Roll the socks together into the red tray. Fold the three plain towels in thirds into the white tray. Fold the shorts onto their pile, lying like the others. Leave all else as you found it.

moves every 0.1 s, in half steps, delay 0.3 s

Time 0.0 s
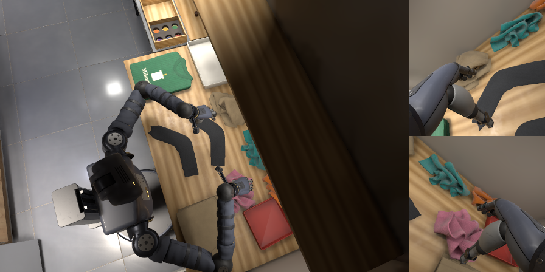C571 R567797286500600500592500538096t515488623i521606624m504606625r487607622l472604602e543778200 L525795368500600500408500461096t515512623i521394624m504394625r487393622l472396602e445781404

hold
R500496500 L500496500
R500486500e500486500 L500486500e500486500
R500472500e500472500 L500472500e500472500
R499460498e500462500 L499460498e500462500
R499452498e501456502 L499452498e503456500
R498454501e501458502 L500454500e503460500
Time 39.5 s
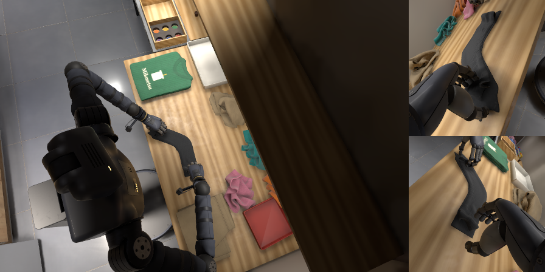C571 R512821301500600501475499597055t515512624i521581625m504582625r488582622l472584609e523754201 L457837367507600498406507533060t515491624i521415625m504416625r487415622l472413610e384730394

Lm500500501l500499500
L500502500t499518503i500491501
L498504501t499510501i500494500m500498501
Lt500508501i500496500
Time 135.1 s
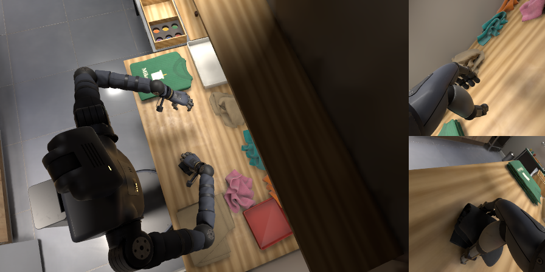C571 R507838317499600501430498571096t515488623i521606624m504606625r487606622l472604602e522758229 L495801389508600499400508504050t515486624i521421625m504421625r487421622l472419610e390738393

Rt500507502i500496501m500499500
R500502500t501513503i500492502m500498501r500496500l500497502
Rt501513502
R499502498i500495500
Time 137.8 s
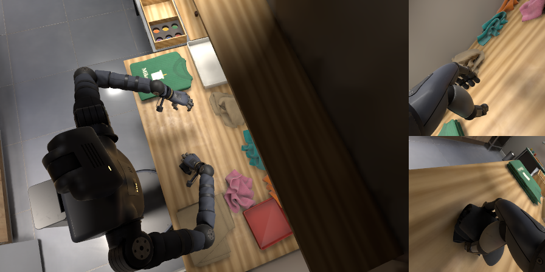C571 R507837316500600501429499571065t515511625i521587626m504595625r488592622l472592608e522758229 L495801389508600499400508504050t515486624i521421625m504421625r487421622l472419610e390738393

Rt500511498i500492499m500492500r500492500l500492500
Rt500510498i500492499m500492499r500492500l500492500
R500502500t500508499i500492499m500493499r500492500l500493500
R500502500t500507499i500493499m500494499r500493500l500494500
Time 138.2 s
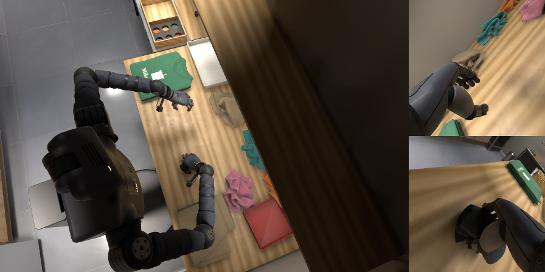C571 R507838316500600501429499571049t516519624i521579626m504587625r488584622l472585609e522758229 L495801389508600499400508504050t515486624i521421625m504421625r487421622l472419610e390738393

R500504500t500506499i500494499m500495500r500494500l500495500
Rt500506499i500494499m500495500r500495500l500496500
Rt500506499m500496500r500496500l500497500
Rt500506499i500495500m500496500r500496500l500497500
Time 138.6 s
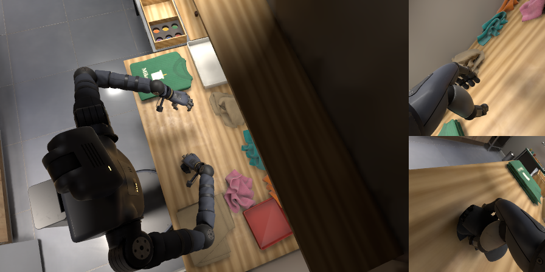C571 R507838316499600501430498571029t516529623i521570624m504577624r488574622l472575609e522759229 L495801389508600499400508504050t515486624i521421625m504421625r487421622l472419610e390738393

Rt501507499i500496500l500497500
Ri500495500m500497500r500497500l500497500
Rt501506499i500495499m500497500r500497500l500497500
Rt500506499i500495499m500497500r500496500l500497500
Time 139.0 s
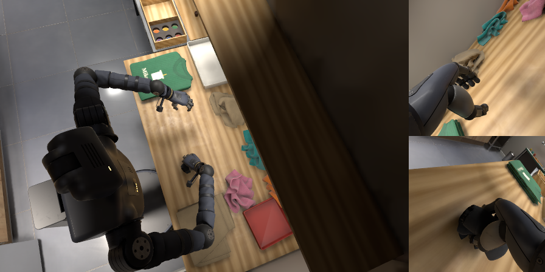C571 R507838316499600501430498571022t516532622i521566624m504572624r488569622l472571609e522759229 L495801389508600499400508504050t515486624i521421625m504421625r487421622l472419610e390738393

Rt500506498i500494499m500497500l500497500
Rt500507498r500497499
Rm500498500l500498500
Ri499494499m500498500r500498500
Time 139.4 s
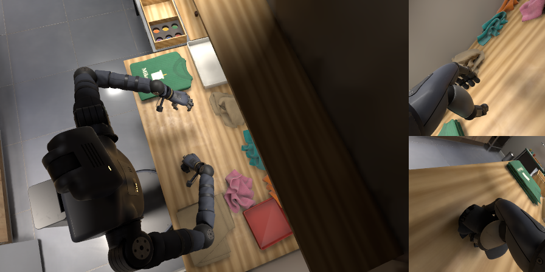C571 R507838317499600502430498571017t516535622i521564624m504569624r488565622l472567609e522759229 L495801389508600499400508504050t515486624i521421625m504421625r487421622l472419610e390738393

Rt500505499i499495499r500498500
Rt500504499l500499500
R503498497t500506499i500495499m500498500r500498500l500498500
R503490497r500498500
R503476497t500508498i500494499r500498500
R505464496t500509497i500493498m500498499r500497500l500499500
R508456493500502500500
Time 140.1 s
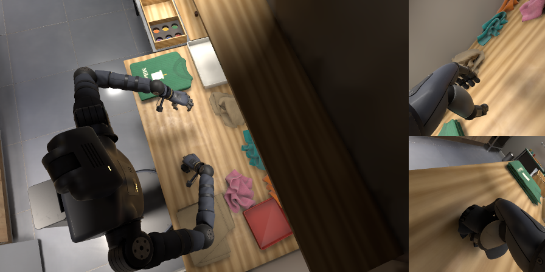C571 R507838316499600501430498571015t516535623i521563625m504566625r487563622l472564609e522759229 L495801389508600499400508504050t515486624i521421625m504421625r487421622l472419610e390738393

R511452491498504501500t501509497m500498499
R516452488500508503500
R524454487501514502500r500499499l501499500
R531458484501520502500
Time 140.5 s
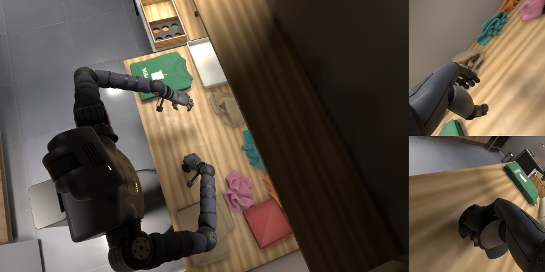C571 R508831316499600501430498571013t516536623i521562625m504565624r487561622l472562609e525756226 L495801389508600499400508504050t515486624i521421625m504421625r487421622l472419610e390738393

R537460481501526502500
R541464480501530502500
R542468482503530500500e508480458
R537476484503528500500e505482464
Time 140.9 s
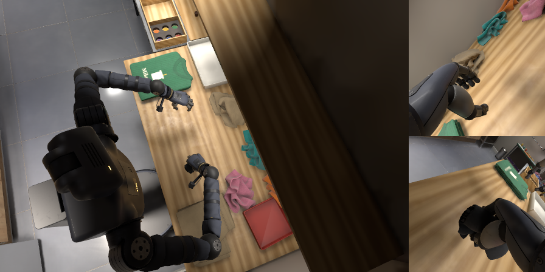C571 R513821313498600502437497578012t516536623i521562625m504565624r487561622l473562609e528752219 L495801389508600499400508504050t515486624i521421625m504421625r487421622l472419610e390738393

R528484486501522502500
R516492491501514502500
R506496498
hold
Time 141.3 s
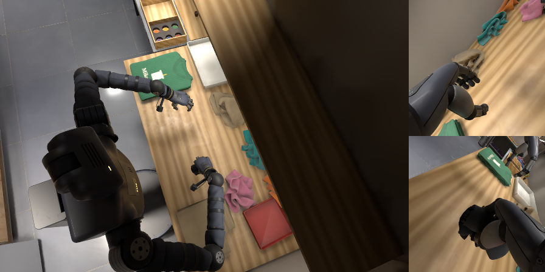C571 R521814309498600504456496590012t515536623i521562625m504565624r487561622l473561609e530748210 L495801389508600499400508504050t515486624i521421625m504421625r487421622l472419610e390738392

hold
hold
hold
hold
hold
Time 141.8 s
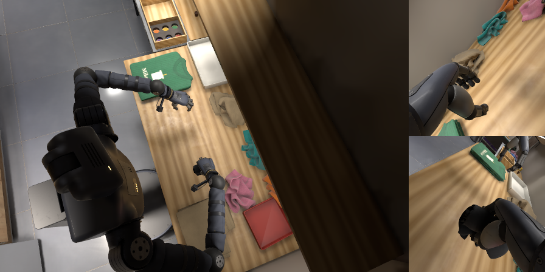C571 R523813308498600505461495592012t515536623i521562625m504565624r487561622l473561609e530748208 L495801389508600499400508504050t515486624i521421625m504421625r487421622l472419610e390738392

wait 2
R507498502500504500500
R514498504500510500500
R524496506503518500500
R529494506503524500500
R536494505503528500500
R539494505503530500500
R542494503503530500500
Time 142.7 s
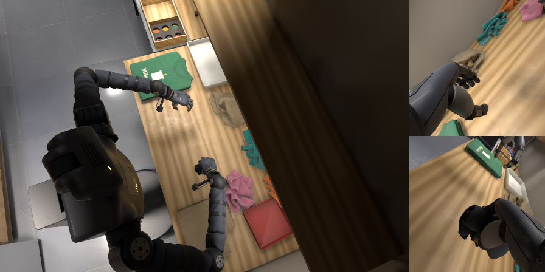C571 R526813309498600506468494595012t515536623i521562625m504565624r487561622l473561609e530748208 L495801389508600499400508504050t515486624i521421625m504421625r487421622l472419610e390738392

R544494502504530502500
R545492500506532500500
R546494497504532499500
R546494495504532499500
